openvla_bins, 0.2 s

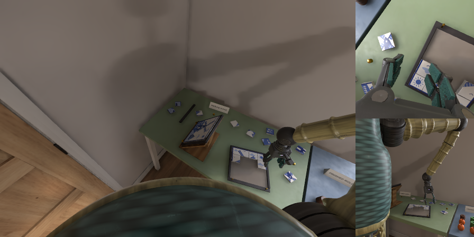R 536 247 829, 14 72 68, -98 0 20, 63. Camera 882, 0 -64 -77

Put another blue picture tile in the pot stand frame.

160 132 114 135 99 107 144
